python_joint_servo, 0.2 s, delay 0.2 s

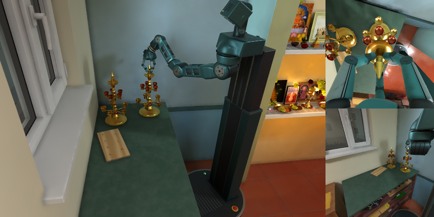R joints 74 66 67 24 -98 152, 286 -562 366, 0 0 -100, -81 58 0, 21, tips 0 -19 152, 16 9 152, -16 9 152. Torso joints 680. Base. Camera 948 925 1019, -40 -76 -51, -89 45 3
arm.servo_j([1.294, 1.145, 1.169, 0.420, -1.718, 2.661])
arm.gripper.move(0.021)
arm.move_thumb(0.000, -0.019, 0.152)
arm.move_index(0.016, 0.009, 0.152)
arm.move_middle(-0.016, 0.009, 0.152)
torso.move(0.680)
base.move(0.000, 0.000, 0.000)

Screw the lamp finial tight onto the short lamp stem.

arm.servo_j([1.270, 1.127, 1.215, 0.287, -1.695, 2.814])
arm.gripper.move(0.029)
arm.move_thumb(0.000, -0.024, 0.153)
arm.move_index(0.020, 0.012, 0.152)
arm.move_middle(-0.018, 0.010, 0.153)
